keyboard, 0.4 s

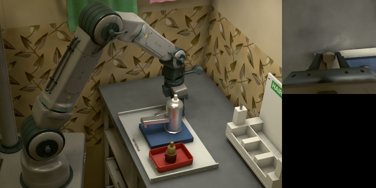R 162 986 1359, 17 98 6, 33 0 -95, 50. Camera 1853, 2 56 83, 100 -3 0

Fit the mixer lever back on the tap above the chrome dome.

> x36
